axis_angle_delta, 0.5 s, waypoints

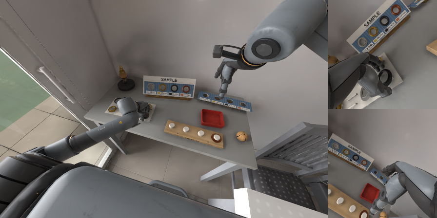R 495 -98 336, 0 0 -100, 100 0 0, 96, tips 17 -13 122, 29 106 123, 6 107 125, -18 107 121. L 492 249 26, -1 0 -100, -100 -2 1, 60, tips 17 -8 124, 27 -85 124, 6 -85 125, -13 -40 66. Base. Camera 124 20 595, 61 17 -78, 26 -96 0

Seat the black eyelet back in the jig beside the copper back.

right position: 0.0 0.0 0.0
left position: 0.0 0.0 -0.4; rotation: 0.02 0.00 1.00 1.8; gripper: 3.5; thumb: 0.0 -0.6 0.0; index: 0.0 0.8 0.0; middle: 0.0 0.7 0.0; ring: 0.0 0.0 0.0
base: 0.0 0.0 0.0
